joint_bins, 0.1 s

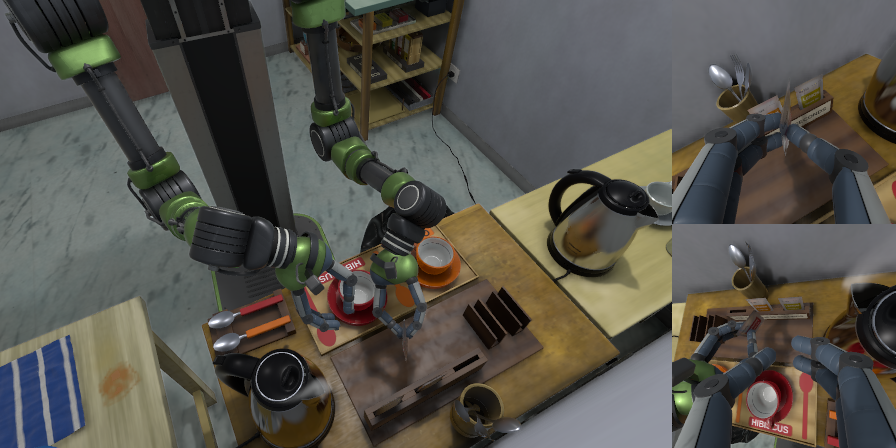R joints -20 20 108 47 -85 101, 598 74 249, 48 32 -82, 25 -94 -22, 16, tips 0 -17 146, 12 16 146, -12 16 146. L joints 10 2 108 48 -84 35, 629 192 150, 85 -14 -50, -33 -89 -32, 0, tips 0 10 144, 12 -9 145, -12 -6 146. Torso joints 576. Base. Camera 871 -9 865, -58 18 -80, 33 94 -3

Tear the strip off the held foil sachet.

123 137 113 118 133 152 32 128 128 128 128 128 128 128 128 128 128 128 128 128 128 128 0 128 128 128 128 128 128 128 128 128 128 128 128 128
